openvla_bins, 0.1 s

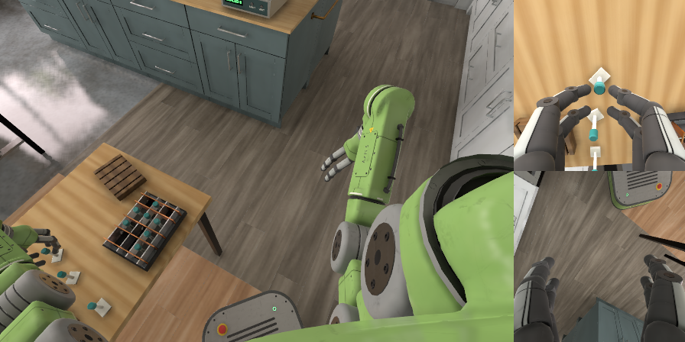R 277 -3 737, 0 54 84, -99 11 -8, 126, tips 18 -74 147, 18 74 147, -18 74 147, -18 -74 147. L -642 248 749, 0 54 84, 58 -69 44, 24, tips 18 20 146, 18 -20 146, -18 -20 146, -18 20 147. Base. Camera 1594, 0 -54 -84

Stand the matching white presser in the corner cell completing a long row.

128 128 128 128 128 128 255 128 128 128 128 128 128 128 128 128 128 128 128 128 129 130 128 128 128 39 128 125 128 128 130 128 128 130 128 128 126 128 128 128 128
